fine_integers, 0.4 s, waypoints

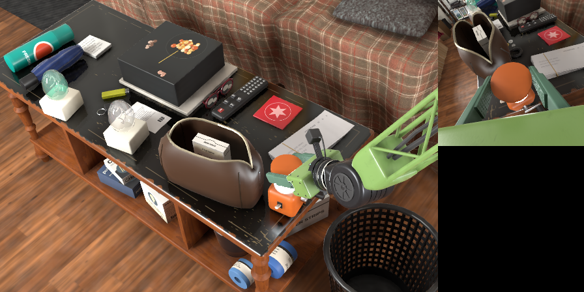R 1123 6 126, 81 -22 -54, -27 -96 0, 69. Camera 717 704 1074, 44 -53 -73, -83 -56 -9
112272,615,12587,26292,-3622,14292,6907

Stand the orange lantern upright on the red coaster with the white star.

112269,630,12885,26278,-3596,14297,5972
